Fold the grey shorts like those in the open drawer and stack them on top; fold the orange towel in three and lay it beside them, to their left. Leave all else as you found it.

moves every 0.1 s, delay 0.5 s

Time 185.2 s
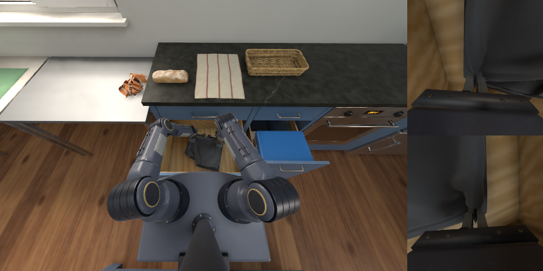C562 R535762372505596527520472594008e528631335 L484763384506596527480527406006e451641335 E500562

hold
hold
hold
hold
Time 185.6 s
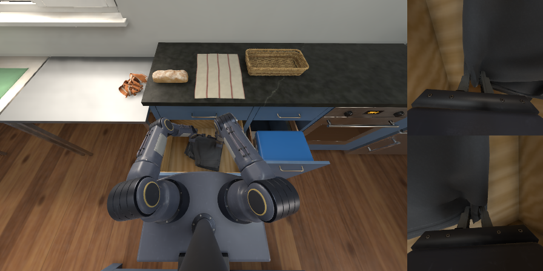C562 R536763372506596527520472594029e528631334 L484763384506596527480528406029e451641334 E500562

R503501507501500500500 L503500508502500500500
R505500517503500500500 L505499518504500499500
R506498521505500499500 L505498520505500499500
R504497518505500499500 L504497517505500499500
R503496512505500499500 L503495512505500499500
R502493507505501499500 L502492507505500499500
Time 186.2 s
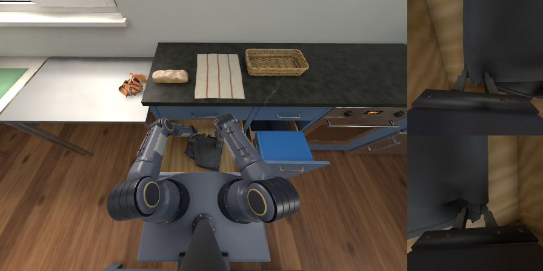C562 R536762373506596527520472594035e528631334 L484763384506596527480528406036e452641334 E500562

R500484500 L501484499e498481508
R498474494500500500500 L499474492499500500500e494468512
R497466488 L497465487e495456514
R496460484498500500500 L497460484498500501500e497449512
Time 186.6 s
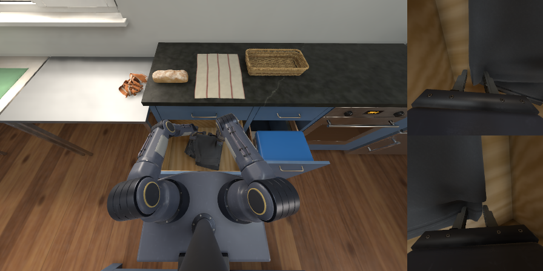C562 R537762380507594532519467592036e530632335 L485762391507594532480533408036e453644333 E500562

R496461481496500500500 L496460481496500501500e495454509
R496462480495500501500 L497461481495500501500
R496464478495500501500 L497463479495500501500
R495463477495500501500 L497463478495500501500
